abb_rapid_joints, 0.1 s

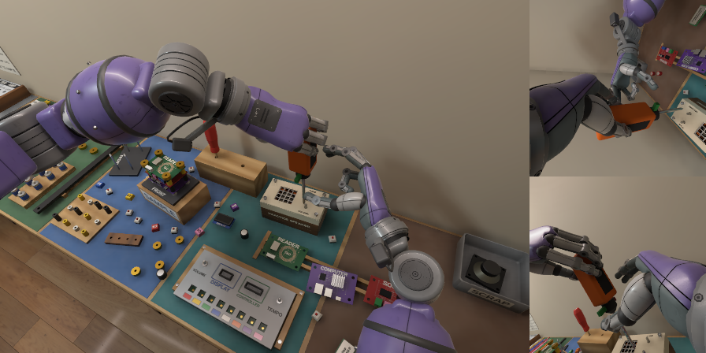R joints 34 20 -3 100 97 -42 -5, 545 -94 226, 17 96 -21, 90 -7 43, 77, tips 15 1 124, 24 93 126, 7 93 126, -10 40 66. L joints 95 29 -64 109 61 -59 -36, 547 -48 290, 69 -7 -72, 11 99 1, 36, tips 18 -25 128, 22 -76 129, 3 -75 131, -17 -73 125. Torso joints 456. Base. Camera 182 -198 630, 58 36 -74, 45 -89 -7
T_ROB_R: MoveAbsJ [34.5,20.1,-2.8,99.8,97.2,-42.1,-4.7], vmax, fine, tool0;
T_ROB_R: g_MoveTo 76.9;
T_ROB_R: Set_thumb [14.9,0.9,124.2];
T_ROB_R: Set_index [24.2,92.8,125.5];
T_ROB_R: Set_middle [6.5,92.8,125.6];
T_ROB_R: Set_ring [-9.7,40.1,65.9];
T_ROB_L: MoveAbsJ [95.5,29.1,-64.3,108.5,60.5,-59.2,-35.9], vmax, fine, tool0;
T_ROB_L: g_MoveTo 35.7;
T_ROB_L: Set_thumb [18.3,-24.6,127.7];
T_ROB_L: Set_index [22.5,-76.1,128.9];
T_ROB_L: Set_middle [2.6,-74.5,130.6];
T_ROB_L: Set_ring [-16.5,-72.6,125.2];
Set_torso [455.7];
Set_base [0.0,0.0,0.0];

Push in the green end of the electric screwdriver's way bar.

T_ROB_R: MoveAbsJ [33.6,19.0,-2.5,100.6,97.7,-40.9,-2.8], vmax, fine, tool0;
T_ROB_R: g_MoveTo 76.6;
T_ROB_R: Set_index [24.2,93.0,125.5];
T_ROB_R: Set_middle [6.4,92.4,125.6];
T_ROB_R: Set_ring [-9.7,40.1,66.0];
T_ROB_L: MoveAbsJ [95.5,29.2,-64.3,108.6,60.6,-59.1,-36.0], vmax, fine, tool0;
T_ROB_L: g_MoveTo 21.2;
T_ROB_L: Set_thumb [13.9,-64.6,114.5];
T_ROB_L: Set_index [22.0,-62.4,127.6];
T_ROB_L: Set_middle [3.9,-60.2,127.1];
T_ROB_L: Set_ring [-14.0,-58.0,121.5];
